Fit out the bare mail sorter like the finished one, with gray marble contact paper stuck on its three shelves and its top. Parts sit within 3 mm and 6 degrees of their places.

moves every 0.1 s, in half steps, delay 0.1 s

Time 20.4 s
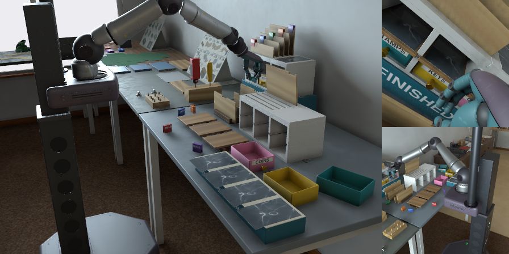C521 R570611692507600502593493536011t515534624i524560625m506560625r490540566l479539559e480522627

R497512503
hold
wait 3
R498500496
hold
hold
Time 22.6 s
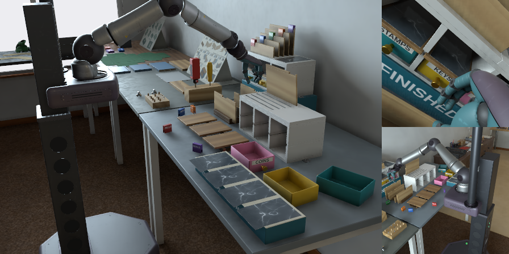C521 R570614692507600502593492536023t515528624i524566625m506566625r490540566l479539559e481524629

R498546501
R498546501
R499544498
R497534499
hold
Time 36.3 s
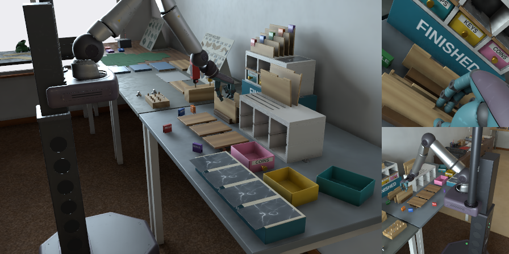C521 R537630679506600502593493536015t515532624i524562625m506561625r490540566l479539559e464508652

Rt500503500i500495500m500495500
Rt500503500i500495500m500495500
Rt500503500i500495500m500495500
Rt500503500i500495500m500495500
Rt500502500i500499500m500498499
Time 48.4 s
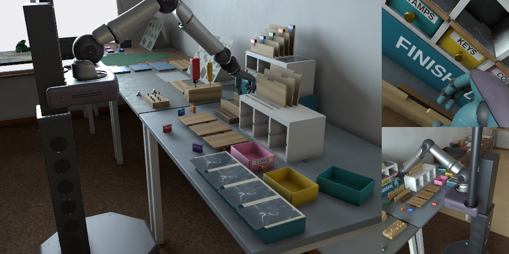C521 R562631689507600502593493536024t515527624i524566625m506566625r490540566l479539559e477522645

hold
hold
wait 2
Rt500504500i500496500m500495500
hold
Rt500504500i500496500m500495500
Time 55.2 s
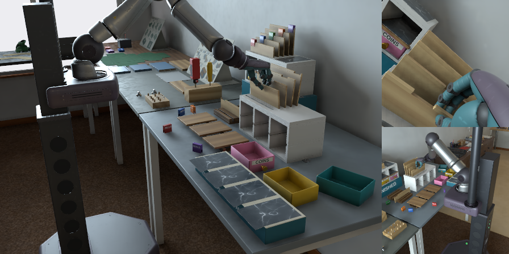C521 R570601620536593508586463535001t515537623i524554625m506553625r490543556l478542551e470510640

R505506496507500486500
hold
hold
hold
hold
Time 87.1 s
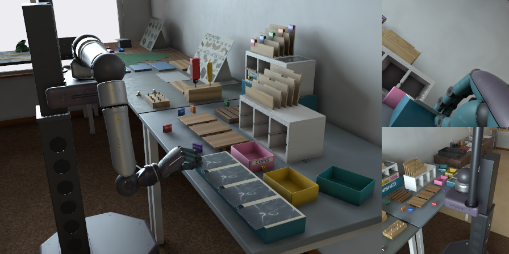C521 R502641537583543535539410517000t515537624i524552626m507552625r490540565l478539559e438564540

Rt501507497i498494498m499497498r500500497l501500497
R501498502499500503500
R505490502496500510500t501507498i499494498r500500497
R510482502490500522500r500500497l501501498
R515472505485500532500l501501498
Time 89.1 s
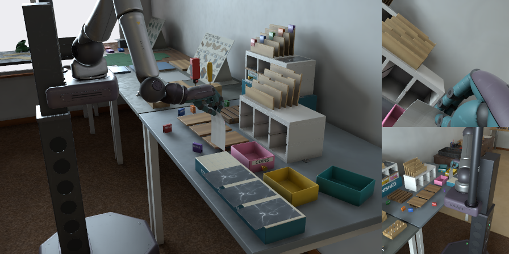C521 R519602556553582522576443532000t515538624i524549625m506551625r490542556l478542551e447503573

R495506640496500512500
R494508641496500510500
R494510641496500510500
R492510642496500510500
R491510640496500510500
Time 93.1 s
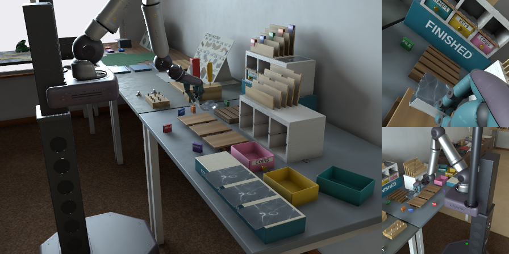C521 R503628666513599508593485535000t515538624i524550626m506551624r490543556l478542551e459497636

R468566485491500521500
R476558490494500516500
R486548493496500510500
R491532495
hold
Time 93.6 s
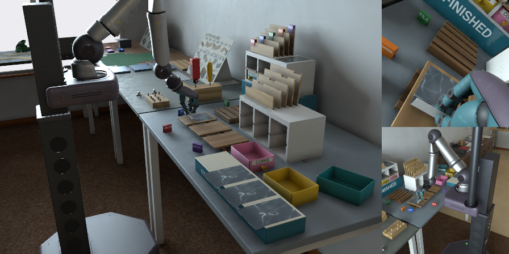C521 R496641663500600502594499535000t515538624i524550626m506551624r490543556l478542551e466505638

hold
R499502498
hold
hold
R502502499500498500500
R504502500500496500500
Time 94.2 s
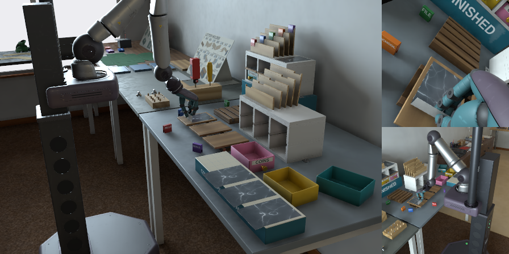C521 R496643662499600502594500535000t515538624i524550626m506551624r490543556l478542551e468506639

Ri499497499m499496498
R502502499
R499504498
R499508498
R499512498
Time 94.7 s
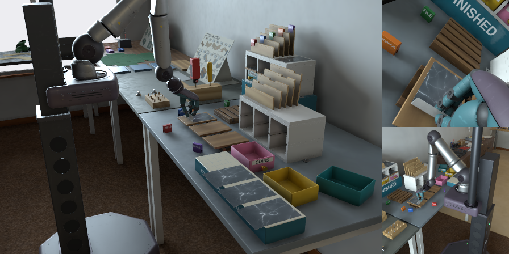C521 R496643663499600502593500537000t515538624i524550626m506550624r490543556l478542551e468506638

R499514498
R499516498
R499518498
hold
hold
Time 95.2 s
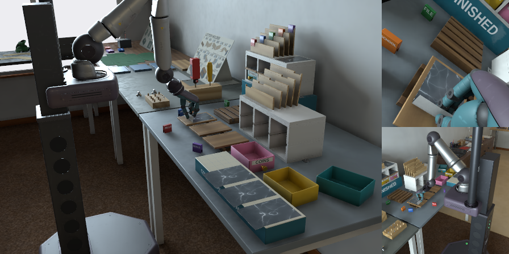C521 R496645663499600502593500537000t515539624i524550626m506550624r490543556l478542551e469508638

hold
R497502497t500506498i499498499m500498499
R497498497t500502500i500499500m500499500
Rt500499500i500501500m500501500
R497498497t500497500i500503500m500503500
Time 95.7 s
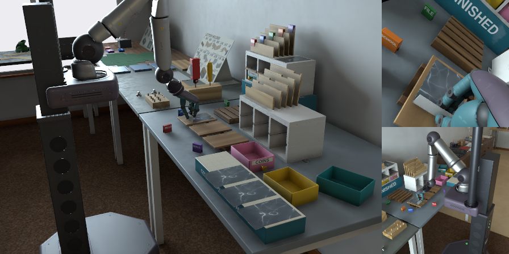C521 R496645663499600501593500537000t515538624i524550626m506551624r490543556l478542551e470508638

R484500492t500495499i500505500m500505499
R470500486t500492500i500514501m500508501r500498504l501498503
R457500481t500496500i500509500m500507501r500499503l500499503
R455496480t500499501r500498507l501498505
R464482482r500500504l500499503
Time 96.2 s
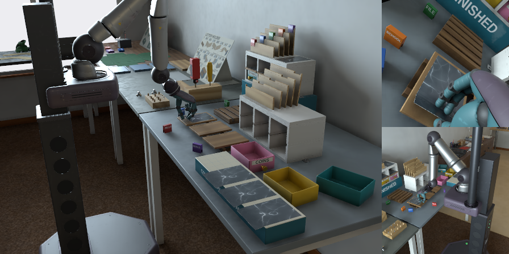C521 R491644660499600502593500537014t515531624i524561626m506559625r490542559l478541554e469508638

R484468492r500500504l500500502
R519470509499498498500i500499500m501501500r500500502l500500502
R554482525499496498500r500500502
R583496537497496499500r500500502
R590506540497496499500r500500502l501500501
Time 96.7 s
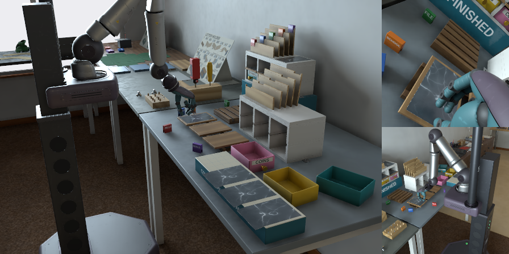C521 R493640662500600501592500538013t515532625i524561626m507561625r490541564l478540558e465503637

R570522534497496499500r500499501l501500501
R546536522r500499501
R521538509l500499501
R508532503
R500520500
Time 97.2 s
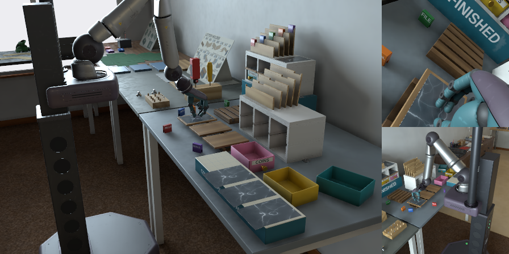C521 R505645667500600500592500540013t515532625i524560626m507561625r490540566l479539559e469508641

hold
hold
Rt501501500
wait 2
Rt501489499i500512500m500512500
Rt502474498i499520500m500522500
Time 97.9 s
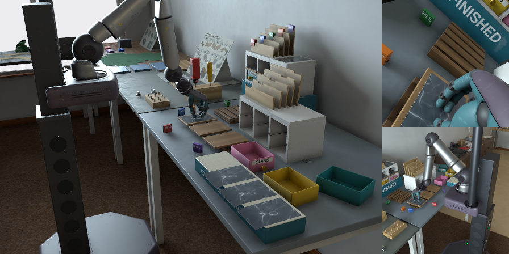C521 R506645667500600500592500540014t514532625i524560626m507561625r490540566l478539559e470510641

Rt502457497i500534500m499529501
Rt503452495i502547496m499535500
Rt501464494i499545493m499534498
Rt499492499i499527492m500530496
Rt498505502i499500500m500522496
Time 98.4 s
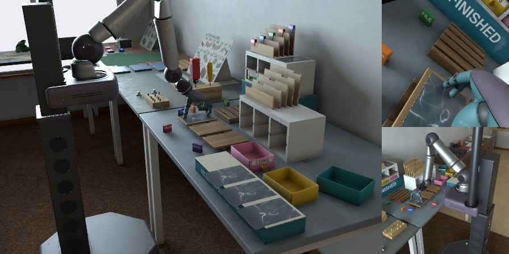C521 R506646667501600500592499540096t517482621i525609623m506599625r490540566l478539559e470510641

Rt498509503i500490504m500509498
Rt499506502i501490505m500493502
Rt499505502m500487503
Rt499505502i500497501
Rm500492502
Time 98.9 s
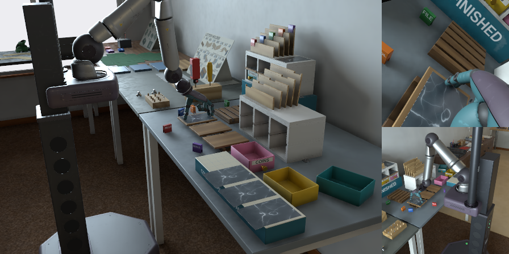C521 R506646667500600500592500540096t515487623i524607624m506613623r490540566l478539559e470510641

Rm501494502
Rt500503501m501494502
Rm501494501
Rm500494501
Rm500494501
Rm500494501
Rm500493501
Rt500501500
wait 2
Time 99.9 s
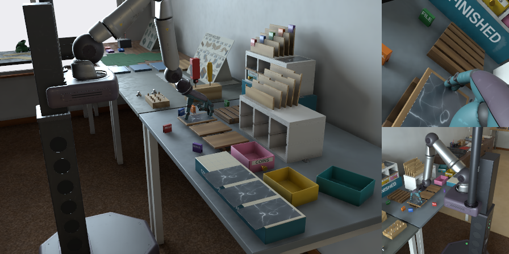C521 R506646667501600500592499540096t515490624i524604624m506607625r490540566l478539559e470510641

Rm500492501
Rm500492502
hold
Rt500501500
Rt500500499m500492501
R494508496
hold
Rt501500500
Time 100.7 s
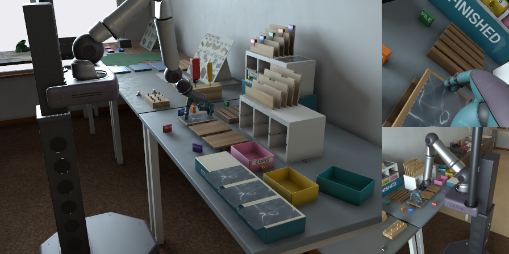C521 R506646667502600500592499540096t515490622i524604624m506606625r490540566l478539559e470510641

Rt501501501m500492501
Rt501503501
Rt501504501
hold
hold
hold
Rm500491501
hold
hold
Rt500502501
hold
hold
Rt500502500
hold
Rm500491501
hold
hold
hold
Rt499501500
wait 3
Rt500502501
hold
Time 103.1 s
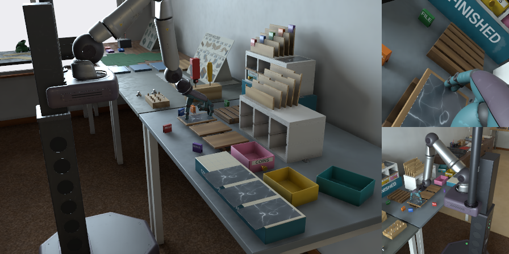C521 R506646667501600500592499540096t515492623i524604624m506605625r490540566l478539559e470510641

hold
Rt500501500
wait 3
R494482496t499515503i500487501m500496501
R494460492501500502500t499517501i500485501m500499500
R497442471504500494500i500486501
R498444442506500484500i500488500m500503499
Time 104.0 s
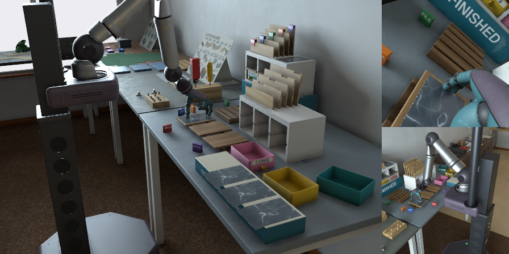C521 R506643667501600500592499540080t515503625i523594625m506602626r490540566l478539559e469508640

R500458407507500480500t500511500i500488500
R503472382507500480500t500515500i500489500m500501500
R503484367506500482500t500512500i500488500
R503490362504500483500t500510500i500488500
R502494363503500486500t501503499i500497500m500495501
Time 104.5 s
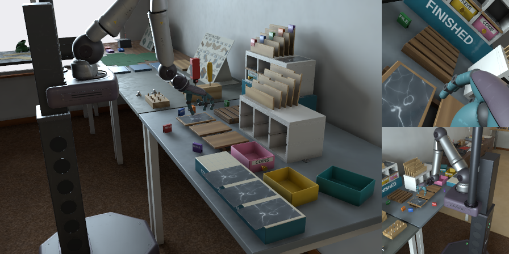C521 R507634649513599504591487540055t515521625i523577626m506605625r490540566l478539559e467502622

R502496363503502486500t502518495i499492498m500485501r500500498l501501498
R502496363504502488500t500502500i500496500m500490500r500500501l501500500
R502496363505500487500m500490499r500500501
R503496362505500487500t499494502m500489499r500500501
R502496363504500488500m500488500
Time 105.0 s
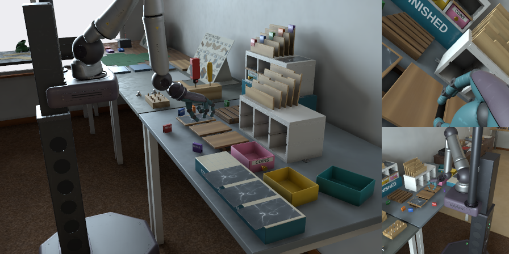C521 R508633620523597506589476539035t515530624i523566625m506593625r490540566l479539559e465504599

R500494364504500488500m500488500
R498494364504500488500m500488500
R498494364505500487500m500488500
R498494364505500487500m500488500
R497494363505500487500t501512497i499494498m500497499r500500499l500500499
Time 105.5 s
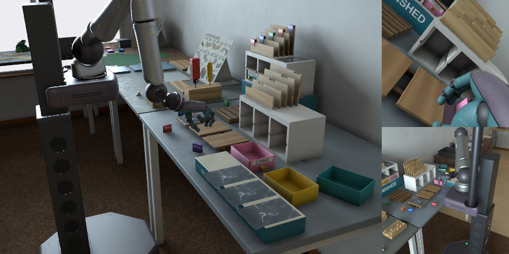C521 R509631591532594509586467538028t515527624i523566626m506574625r490540566l479539559e458507581

R495494363507500486500t500500501i500500499m500496500r500500499l500500501
R493494364506500484500t500498500i500501500r499500500e465526437
R492494365506500484500r500500501l500500501e465530437
R489492364506500484500t500497500
R489492364508500484500
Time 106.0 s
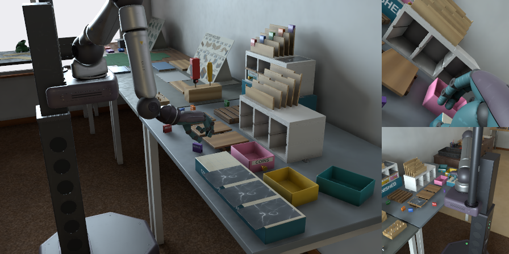C521 R508629562541590514582456536023t515528624i523566625m506567625r490540566l479539560e452514566

R487492365510500483500
R485492365509500481500
R485492365511500480500
R483494366510500478500
R483496366512500476500
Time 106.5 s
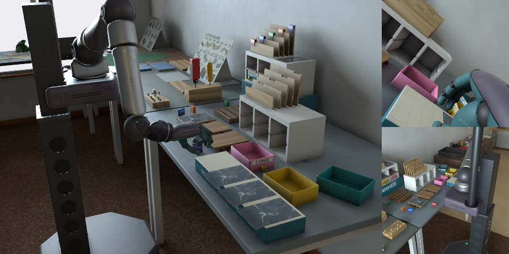C521 R507627533552583520576444533024t515527624i523566625m506567625r490540566l479539560e446526553

R485500374513500473500
R488504399513500473500
R494508429512500476500
R497506462508500484500
R500504485
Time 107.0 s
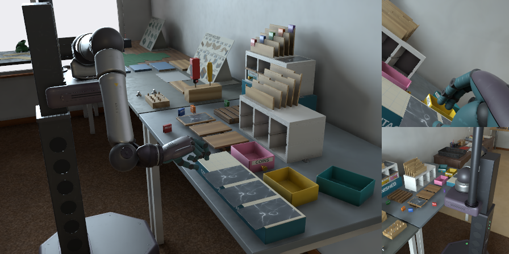C521 R504626509566570528565429527024t515527624i523566625m506567625r490540566l479539560e438548541

hold
hold
hold
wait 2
R500500504
hold
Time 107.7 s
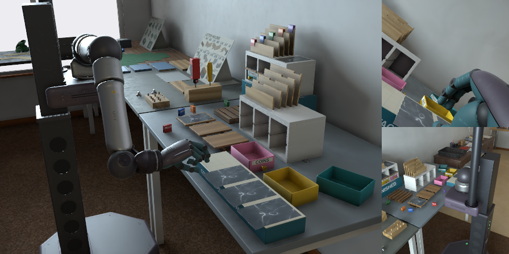C521 R505627507568567529562426526024t515527624i523566625m506567625r490540566l479539560e437552540

hold
hold
hold
R503526503502500495500
R508552508502500490500e492552490
R513572510505502487500
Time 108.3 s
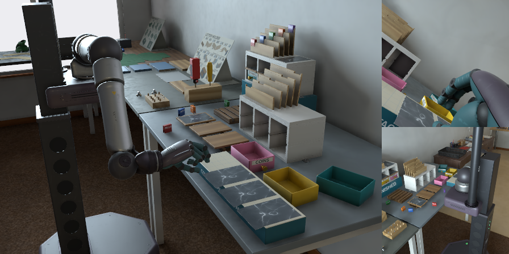C521 R505628508569566530561425525024t515527624i523566625m506567625r490540566l479539560e437552540

R518574512505502485500
R525560513505502487500
R532546515504500490500
R532522515501500493500
R530504514
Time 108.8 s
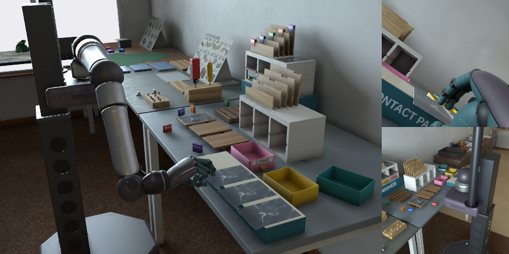C521 R510640510575558532554419522024t515527624i523566625m506567625r490540566l479539560e436569539

R519494509
hold
hold
R498500501502500499500
hold
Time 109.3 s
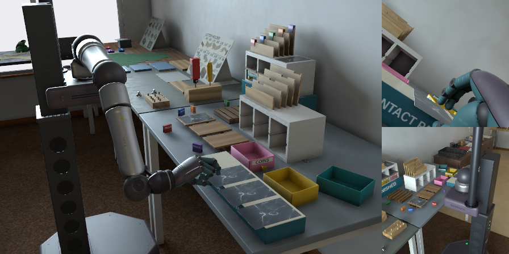C521 R513640512576558531553418522024t515527624i523566625m506567625r490540566l479539560e438570540

hold
hold
R487498495499500503500
R474492489497500503500
R465490484496500506500
R466490486
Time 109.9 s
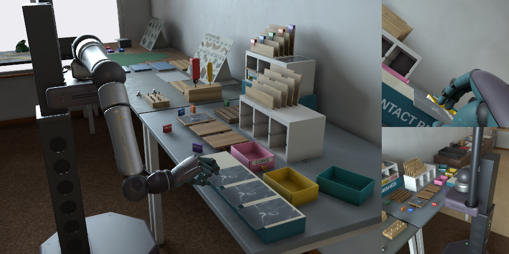C521 R512639511575558531554419522024t515527624i523566625m506567625r490540566l479539560e437569540

R476494490
R488498496
hold
hold
R496476500495500504500
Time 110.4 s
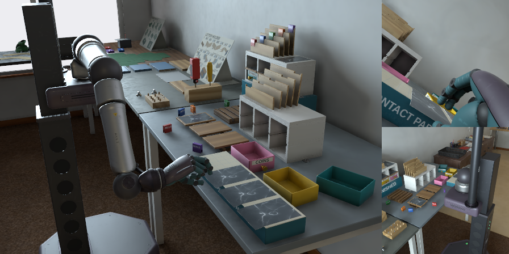C521 R507638509574560531555420523024t515527624i523566625m506567625r490540566l479539560e436567539

R490452498493502509500
R490434496492502512500
R488438498497500514500e499406507
R493458499
R496478500
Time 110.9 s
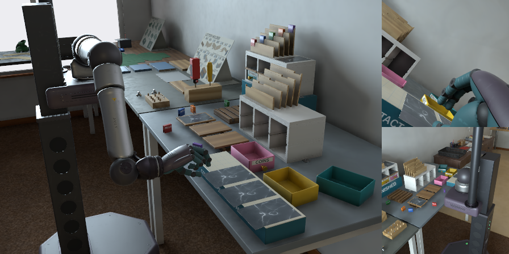C521 R505629508571565528560424525024t515527624i523566625m506567625r490540566l479539560e436554540

R498496501499500503500
hold
hold
hold
R505526502502498495500
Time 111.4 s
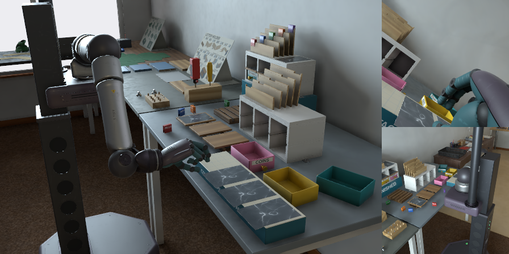C521 R505627508569567528562426525024t515527624i523566625m506567625r490540566l479539560e436550540

R511550506504498490500
R516572508505500487500
R522574510505500487500
R527562513505500487500
R533546517504500490500
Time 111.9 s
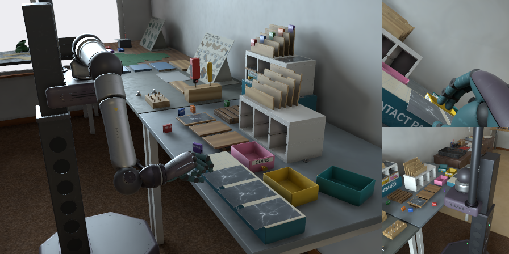C521 R508637509573561531556421524024t515527624i523566625m506567625r490540566l479539560e436563539

R532522515
R530502514500502496500
hold
R509496505
hold
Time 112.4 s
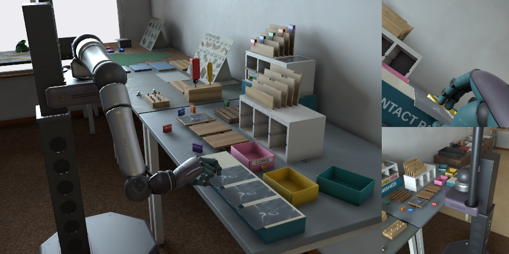C521 R514640512576557531553418522024t515527624i523566625m506567625r490540566l479539560e438571540

hold
hold
Rt500505500i500495500m500495500
hold
Ri500495500m500495500
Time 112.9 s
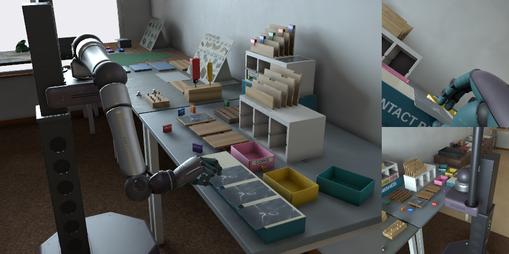C521 R514640512576557531553418522020t515529624i523564625m506564625r490540566l479539560e438571540

Rt500504500i500495500m500495500
Rt500504500i500495500m500495500
Ri500495500m500495500
Rt500504500i500495500m500495500
Rt500504500i500495500m500495500
